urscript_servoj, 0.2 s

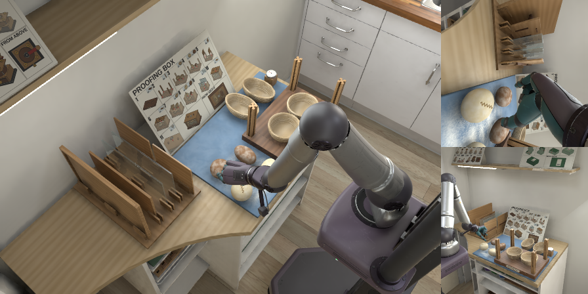R joints -42 40 -15 129 26 -37 -47, 482 134 109, 42 -45 -79, 75 66 3, 57, tips 15 -2 124, 15 96 127, 6 43 75, -10 40 66, -22 39 59. Torso joints 812. Base. Camera 37 675 1283, 39 -42 -82, -74 -67 -1
servoj([-0.7410, 0.6916, -0.2575, 2.2573, 0.4568, -0.6518, -0.8158])
rq_move(104)
set_thumb([0.015, -0.002, 0.124])
set_index([0.015, 0.096, 0.127])
set_middle([0.006, 0.043, 0.075])
set_ring([-0.010, 0.040, 0.066])
set_little([-0.022, 0.039, 0.059])
set_torso([0.812])
set_base([0.000, 0.000, 0.0000])

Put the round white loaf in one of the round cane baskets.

servoj([-0.3963, 0.5756, -0.0499, 2.2470, 0.1236, -0.4120, -0.5501])
rq_move(106)
set_index([0.015, 0.097, 0.125])
set_middle([0.007, 0.043, 0.075])
set_little([-0.021, 0.039, 0.060])
